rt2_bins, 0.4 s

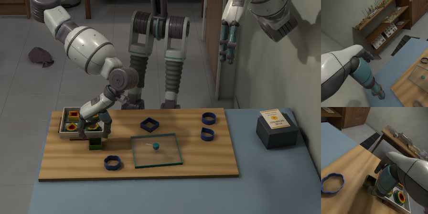R 740 -19 851, 0 0 -100, 37 -93 0, 36, tips 22 19 153, 21 97 155, 9 54 93. L 714 441 1279, 0 0 -100, -100 0 0, 119, tips 21 13 152, 30 -130 154, 6 -130 154. Base. Camera 2160 613 2077, -79 -21 -58, -27 96 1

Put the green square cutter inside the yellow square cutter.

0 128 128 126 128 128 128 179 128 128 128 128 128 128 128 128 128 128 128 128 128 128 128 0 128 128 128 128 128 128 128 128 128 128 128 128
